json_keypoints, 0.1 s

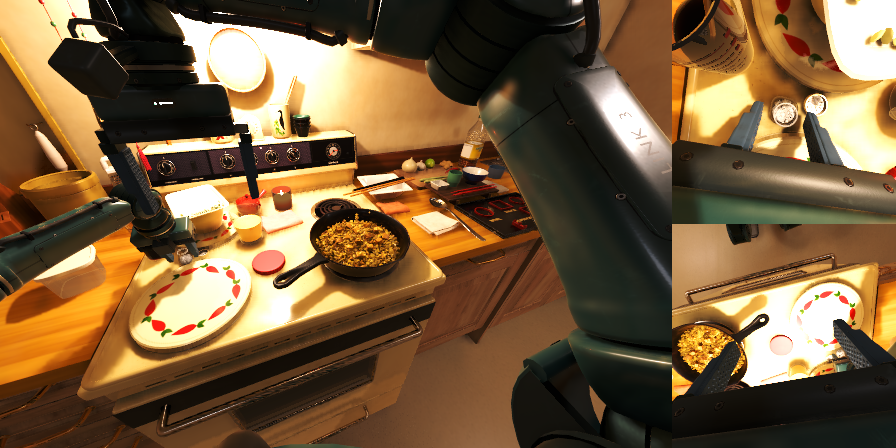R 415 39 304, 0 0 -100, 0 100 0, 110. L 675 197 33, 34 0 -94, 0 -100 0, 48. Base. Head -20 34. Camera 113 -30 435, 78 -28 -56, -34 -94 0
{"right": {"points": [414.6, 39.2, 424.0, 414.7, -25.7, 304.0, 414.8, 104.3, 304.0]}, "left": {"points": [633.9, 197.0, 146.1, 674.7, 162.8, 33.3, 674.4, 231.2, 33.2]}, "base": [0.0, 0.0, 0.000], "head": [-0.350, 0.593]}

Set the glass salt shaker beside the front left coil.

{"right": {"points": [414.9, 39.3, 423.7, 414.9, -25.7, 303.7, 415.0, 104.3, 303.8]}, "left": {"points": [633.8, 196.8, 142.6, 674.8, 162.5, 29.9, 674.5, 231.0, 29.7]}, "base": [0.1, 0.0, 0.000]}
